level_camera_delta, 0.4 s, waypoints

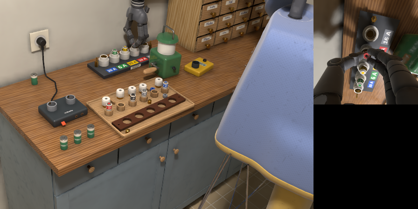R -22 871 1751, 0 100 0, 76 0 -64, 8, tips 0 -17 177, 15 13 178, -15 14 178. Camera 1817, 5 57 82, 100 -9 0

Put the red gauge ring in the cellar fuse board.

R500500500500500500501t500499500i500501500m500501500
